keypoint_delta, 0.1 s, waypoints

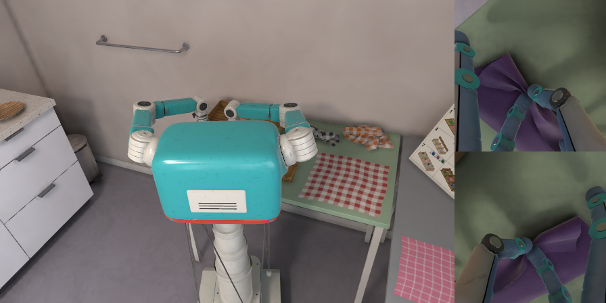R -47 1073 1383, 1 100 0, -32 0 -95, 0, tips 0 -7 120, 75 0 122, 0 4 118, -76 0 122. L -208 1070 1453, 0 100 0, 21 0 98, 0, tips 0 6 124, 81 0 120, 0 -6 123, -75 0 122. Base. Camera 1095, -6 62 78, 100 9 0

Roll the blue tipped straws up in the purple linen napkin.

R499503500502500500502500500t500523480i500500500m500471471r500500500 L500503500500500499500500499t500466469i504500497m500541454r500500500
